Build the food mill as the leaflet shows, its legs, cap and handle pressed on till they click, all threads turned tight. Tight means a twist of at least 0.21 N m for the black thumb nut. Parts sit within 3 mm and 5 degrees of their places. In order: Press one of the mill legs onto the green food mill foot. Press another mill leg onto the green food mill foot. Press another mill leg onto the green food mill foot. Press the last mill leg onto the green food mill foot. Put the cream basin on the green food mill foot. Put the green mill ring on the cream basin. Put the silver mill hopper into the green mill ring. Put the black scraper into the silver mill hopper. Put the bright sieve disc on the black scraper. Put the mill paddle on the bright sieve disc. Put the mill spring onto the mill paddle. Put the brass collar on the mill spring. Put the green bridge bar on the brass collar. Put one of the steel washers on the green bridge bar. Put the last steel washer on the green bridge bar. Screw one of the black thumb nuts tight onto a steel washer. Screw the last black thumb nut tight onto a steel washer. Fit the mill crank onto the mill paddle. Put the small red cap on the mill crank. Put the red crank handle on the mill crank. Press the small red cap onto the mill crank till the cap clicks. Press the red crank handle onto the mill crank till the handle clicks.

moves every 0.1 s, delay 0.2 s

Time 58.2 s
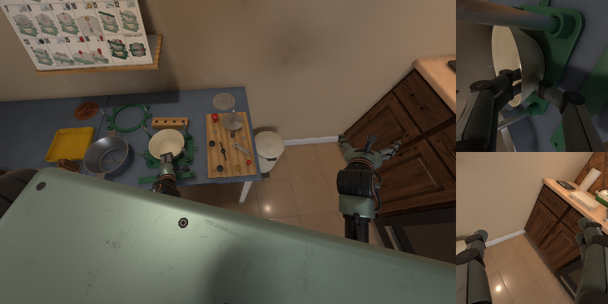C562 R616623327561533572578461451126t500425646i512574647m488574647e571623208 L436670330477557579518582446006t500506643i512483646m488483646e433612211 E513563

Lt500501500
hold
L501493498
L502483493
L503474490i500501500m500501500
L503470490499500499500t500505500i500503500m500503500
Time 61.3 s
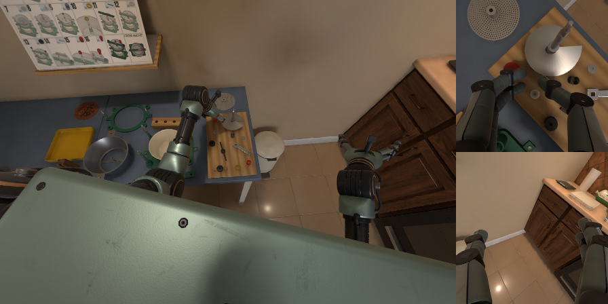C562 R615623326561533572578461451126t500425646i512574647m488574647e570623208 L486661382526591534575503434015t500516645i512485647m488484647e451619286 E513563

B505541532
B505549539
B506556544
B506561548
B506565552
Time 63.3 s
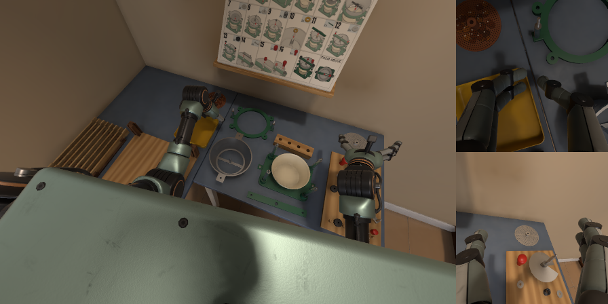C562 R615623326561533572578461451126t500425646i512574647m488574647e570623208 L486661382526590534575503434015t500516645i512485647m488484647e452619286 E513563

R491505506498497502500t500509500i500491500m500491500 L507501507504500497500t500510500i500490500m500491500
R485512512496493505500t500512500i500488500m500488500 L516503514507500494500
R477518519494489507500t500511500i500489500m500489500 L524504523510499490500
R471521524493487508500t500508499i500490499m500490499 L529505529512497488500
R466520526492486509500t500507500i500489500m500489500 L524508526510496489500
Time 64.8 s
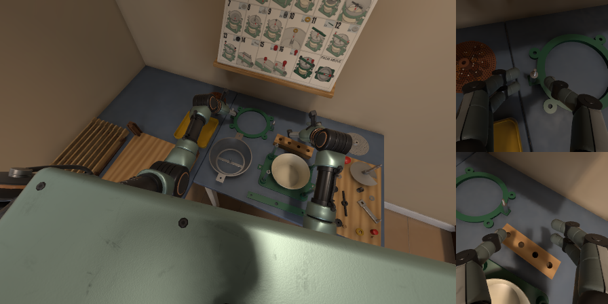C562 R571649359495575566596485524059t500456646i512532647m488532647e555624247 L501666397541575552579500438034t500526645i512475647m488475647e457616290 E513563

R476526523487486503500t500512500
R482521517490489502500t500501500
R488514510493493501500t500503499i500495499m500495499
R494507504i500499500m500499500
Rt500508499i500496499m500496499
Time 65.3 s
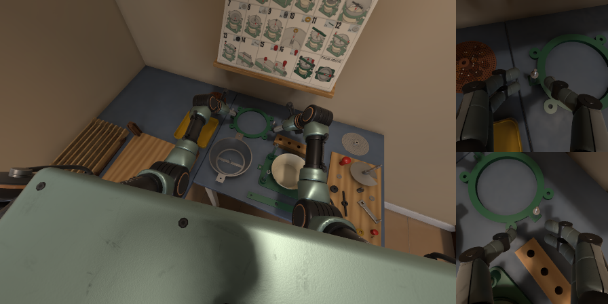C562 R557663370476587544587499549041t500468646i512526647m488526647e556616267 L501666397541575552579500438034t500526645i512475647m488475647e457616289 E513563

R501499499500500500500t500511498i500495499m500495499
R501499499t500500501i500501500m500501500
Rt500500501
hold
hold
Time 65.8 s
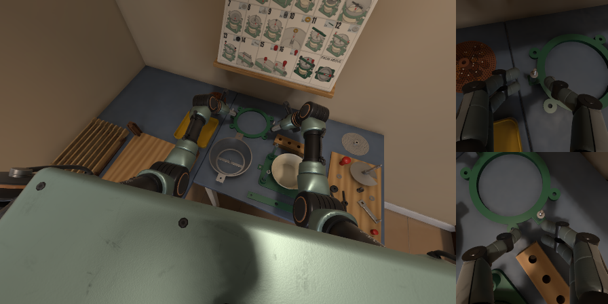C562 R556664371476588541586500551030t500475645i512522646m488522646e557615268 L501666397541575552579500438034t500526645i512475647m488475647e457616290 E513563

R501504505500496500500 L502502498500496500500
R503509511500492500500 L504506496500491500500
R504512516500490500500 L506510496500489500500
R502514515500490500500 L507512499501490500500
R499515512501493499500 L506513503500493500500
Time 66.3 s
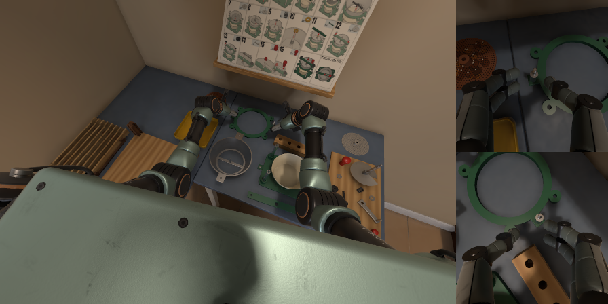C562 R557667374472588539582500557033t500474646i512524646m488524646e561611274 L502668397536575555584500445034t500526645i512475647m488475647e460617288 E513563

R496514507t500505500i500496500m500496500 L505512506t500496500i500504500m500505500
R495510504500500500500 L503509506t500495500i500505500m500506500
R496506502t500506500i500495500m500495500 L502505504i500505500
R498502500t500506500i500495500m500495500 L501501502t500495500i500505500m500506500
Rt500506500i500496500m500495500 Lt500496500i500505500m500506500
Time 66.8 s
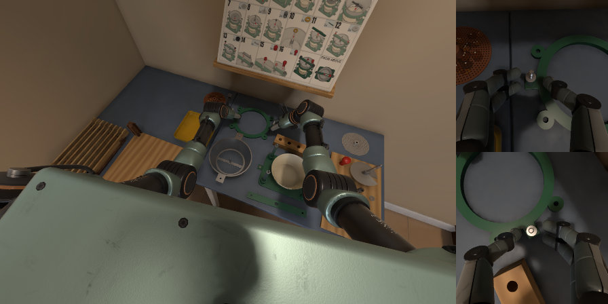C562 R556675380470588537577500563027t500478646i512521646m488521646e562606281 L505675399532575558588500452027t500523645i512478647m488479647e463614291 E513563

Rt500506500i500495500m500495500 Lt500496500i500505500m500506500
Rt500506500i500495500m500495500 L499499498t500496500i500505500m500506500
Rt500505500m500495500 Lt500496500i500505500m500506500
Rt500501500i500495500m500495500 Lt500496500i500505500m500506499
Ri500495500m500495500 Lt500496500i500505500m500501499
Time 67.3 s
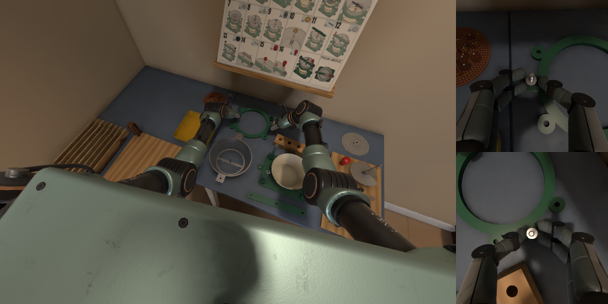C562 R556675380470588537577500563012t500486646i512515646m488515646e562606281 L505675400532575558588500452014t500517645i512485647m488486647e462614291 E513563

Ri500495500m500499500 Lt500498500i500505500
Ri500495500m500501500 Lt500501500i500505500
Rt500502499i500499499m500499499 L500499499t500499500i500501500m500502500
R499497499t500506498i500497499m500495499 L500497499t500495498i500503498m500505498
R499489498t500508497i500497498m500494498 L500489499t500491497i500506497m500508498
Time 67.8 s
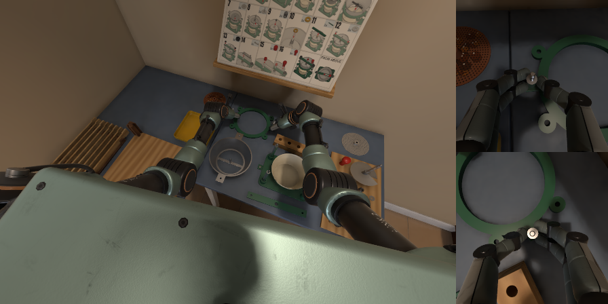C562 R556675380470588537577500563008t500486646i512510647m488512647e562606281 L505675400532575558588500452009t500515646i512490647m488487647e462614291 E513563

R499479496501502500500t500508497i500495498m500494498 L501479500501502500500
R497470490501506500500m500494498 L502469501501506500500t500492497
R495464483500510500500t500508497i500495498m500493498 L503464500500510500500t500492497m500508497
R493461479500509500500i500494497m500492497 L500461495500509500500t500491496i500506497
R492460479500505500500t500509496 L496460487500505500500t500490496m500509496
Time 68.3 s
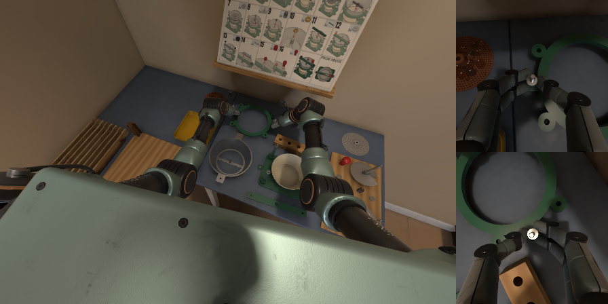C562 R555666377472588539581500559005t500488645i512509646m488511647e558611273 L506666400535575556585500447006t500513645i512491646m488489647e462614291 E513563

R494459480t500510495i500493497m500492496 L495460483i500507497m500510496
R496458483 L497458483
R499457488 L499457488t500489496
R501458492t500510496 L502458494500501499500
R502463496500501500500 L504463499
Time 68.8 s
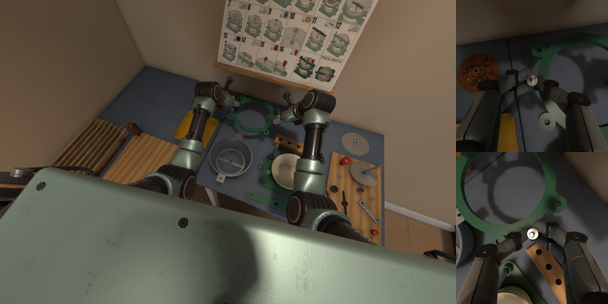C562 R552644367475588541585499553004t500489645i512509646m488511646e552615268 L505644393539575553581500441005t500513645i512492646m488489647e463616286 E513563

R503472499500502500500 L504472502500502500500
R502483500 L502483502
hold
hold
R500498498
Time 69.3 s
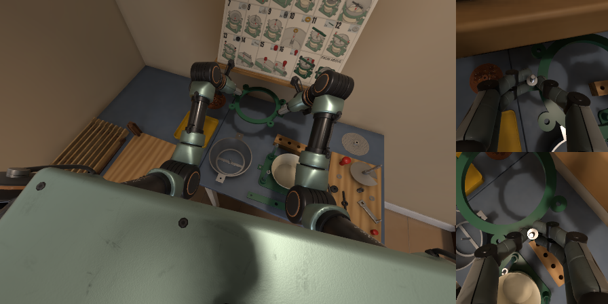C562 R553630366476588541586499551005t500488645i512509646m488511646e551613271 L506630393540575552579500439005t500513646i512492646m488489647e465614290 E513563

hold
L500498499t500489495i500506498 B496497500
B488492499
B478487498
B469482498
B461477498
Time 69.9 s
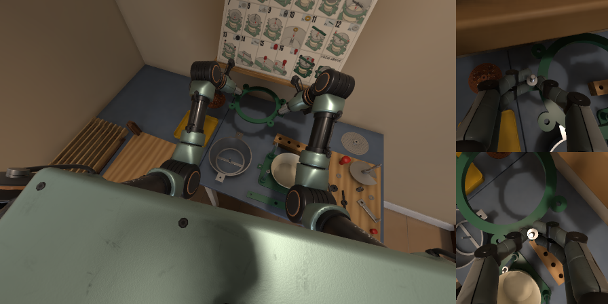C563 R554630365476588541586499551005t500488645i512509646m488511646e553613268 L507631393540575552579499439005t500513645i512492646m488489647e466614286 E513563

B454473497
R501498497 B450471496
B447469496
B443467496
L500498498 B444467497
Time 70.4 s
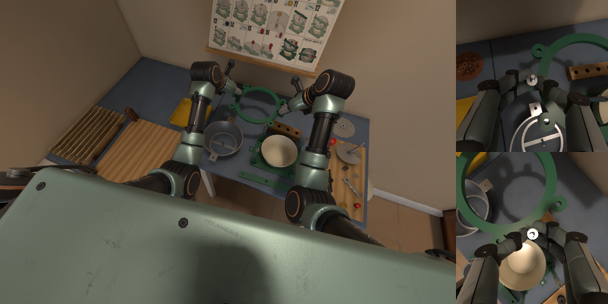C562 R553630366476588541586499551005t500488645i512509646m488511646e553613268 L506630393540575553579500439005t500513645i512492646m488489647e466614286 E513563

B444467497
B446468496
B449470496
B455474497
B462478498
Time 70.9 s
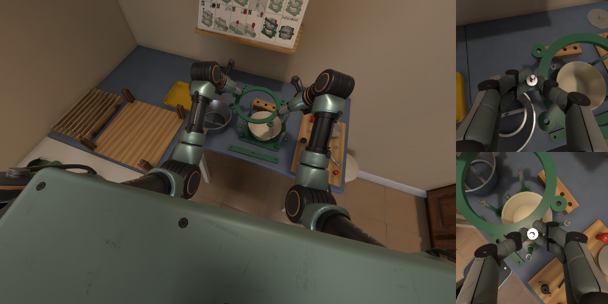C562 R553630366476588541586499551005t500488645i512509646m488511646e552613269 L506630394540575553579500439005t500513645i512492646m488489647e466614287 E513563

B470482498
Li500505498 B478487498
B487493499
hold
hold
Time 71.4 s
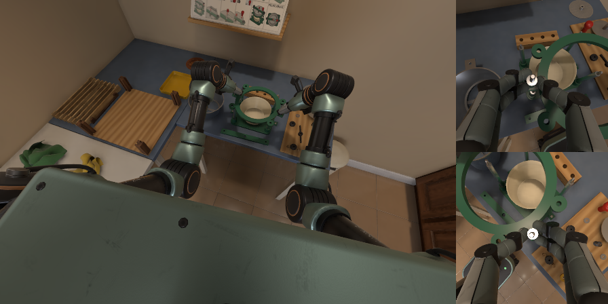C562 R553630367476588542586499551005t500488645i512509646m488511646e551613272 L506630394540575553579500439005t500513645i512492646m488489647e465614291 E513563

hold
hold
hold
hold
hold
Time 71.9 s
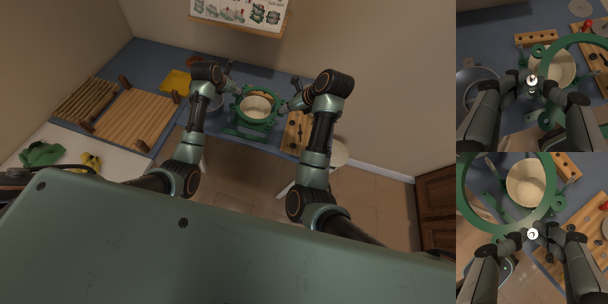C562 R554630366476588541586499551005t500488645i512509646m488511646e552613271 L506630393540575552579500439005t500513645i512492646m488489647e465614289 E513563

hold
hold
hold
R502498509500497500500 L500498504500497500500
R505499521500494500500 L500499510500494500500i500504498m500511495
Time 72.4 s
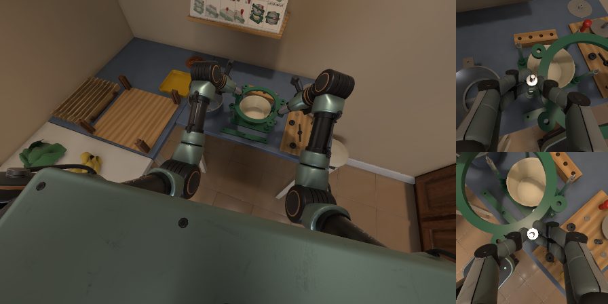C562 R553630366476588541586499551005t500488645i512509646m488511646e552613271 L506630393540575552579500439005t500513645i512492646m488489647e465614290 E513563

R508501531500493500500 L501501519500493500500
R508503536500493500500 L502504525500493500500
R507505537500494500500 L502506526500493500500
R506508534501494500500 L501508522500494500500
R505510525501494500500 L500510514500494499500
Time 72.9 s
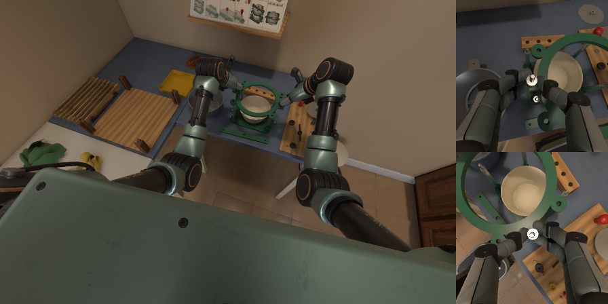C562 R556632381472588538580500560004t500489645i512509646m488511646e560602285 L507632403534575556586500448005t500513645i512492646m488489646e466609297 E513563

R503510514501495500500 L500510506501495499500
R501505506 L500505501501497500500
hold
R499498498
R499499498
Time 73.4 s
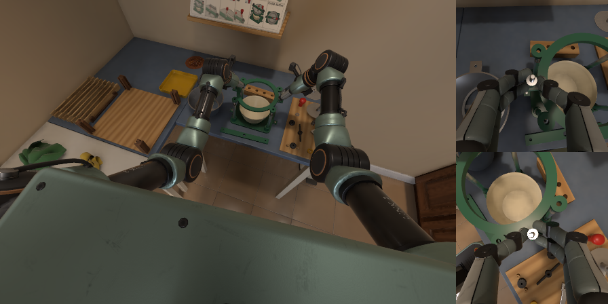C562 R558637392469588536575500567004t500489645i512509646m488511646e564593292 L507637409529575559590500455005t500512645i512491646m488489646e467607299 E513563

L499499499
R500501498498501501500 L500501499498501501500
R500504496496501502500 L500504499496501502500
R500505496496501502500 L500505499496501501500
R500506497 L500505499
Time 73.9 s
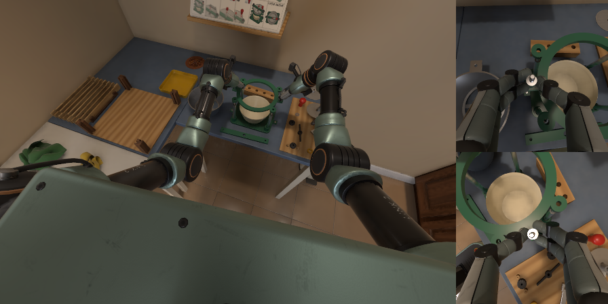C562 R558638391468588534575501566004t500489645i512509646m488511646e565592293 L507638410529577557589500455005t500512645i512491646m488489646e467606301 E513563

R500504498 L500503499
R499502498 L499502498500500500500
R499502498t500509496i500494498m500491497 L499502498
R500502498 L499502498
L500501499
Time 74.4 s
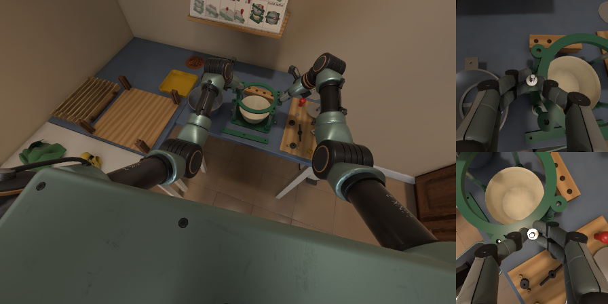C562 R558641391467589532576504565004t500489645i512509646m488511646e565591293 L507641409529579555589499454005t500512645i512491646m488489646e467606302 E513563

hold
hold
R499498498 Li500504499
hold
hold
hold
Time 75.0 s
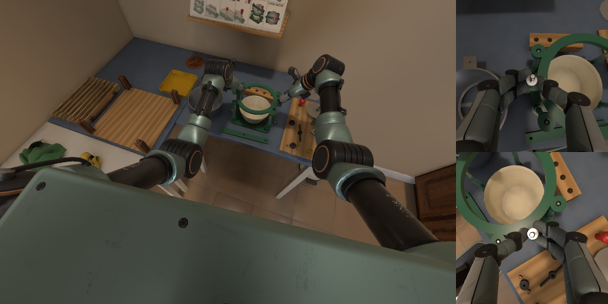C562 R558642391468589532576504565004t500489645i512509646m488511646e565591293 L507642410529579554589499454005t500512645i512491647m488489646e467606302 E513563

R499497497
hold
R499498498
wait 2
R499500498 L499500498
R499502498 L499502498
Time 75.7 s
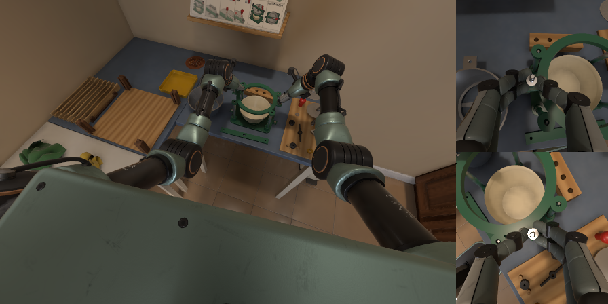C562 R558642391468589532576504565005t500489645i512509646m488511646e565592293 L507642410529579555589499454005t500512645i512492647m488489646e467606302 E513563

R499503498 L500503499
R499503498t500507497i500495498m500493497 L500503499t500492496i500503499m500509496
Rt500502499i500498499m500497499 Lt500497499i500501500m500503499
Rt500499500i500501500m500501500 Lt500501500i500499500m500499500
Rt500498500i500502500m500502500 L500498499t500502500i500498500m500498500
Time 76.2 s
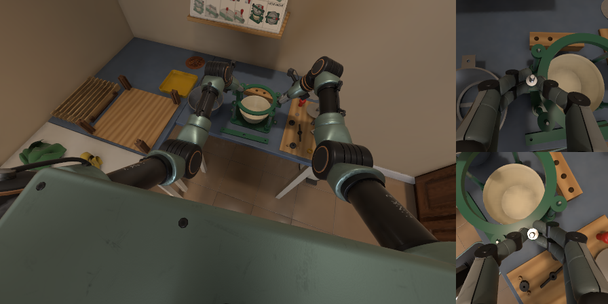C562 R558644391468589532576504565005t500488645i512509646m488511646e565592293 L507644410529579555589499454005t500513645i512491647m488488646e467606302 E513563

R500499498t500497500i500504500m500504500 Lt500504500i500496500m500497500
Rt500496500i500505500m500505500 Lt500504500i500495500m500496500
Rt500489500i500514500m500513500 Lt500511500i500486500m500488500
Ri500512500m500510500 Lt500509500m500490500
Rt500492500i500509500 Lm500493500
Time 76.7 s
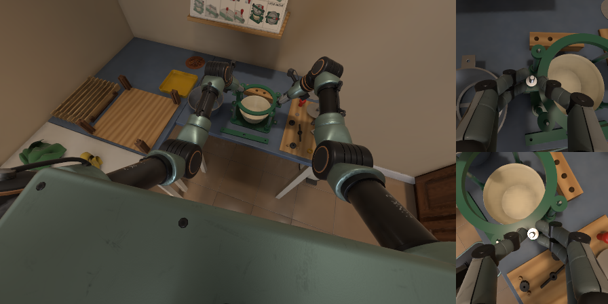C562 R558644391467589532576504565016t500483645i512515646m488517646e565592293 L507644410529579555589499454017t500518645i512485647m488483647e467606302 E513563

Ri500503500
hold
hold
L499499498
R500498499
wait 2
